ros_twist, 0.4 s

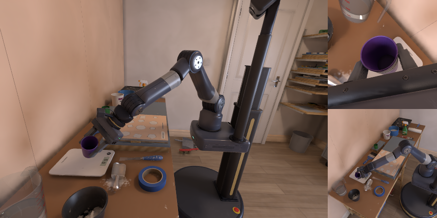R 652 431 150, 68 28 -68, 72 -47 52, 54. Base. Camera 410 901 484, -4 -94 -34, -100 2 7

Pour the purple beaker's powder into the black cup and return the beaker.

twist: {linear: {x: 0.043, y: -0.213, z: 0.032}, angular: {x: 0.17, y: 0.05, z: -0.16}}
gripper: {position: 0.049}
cmd_vel: {linear: {x: 0.000, y: 0.000}, angular: {z: 0.000}}
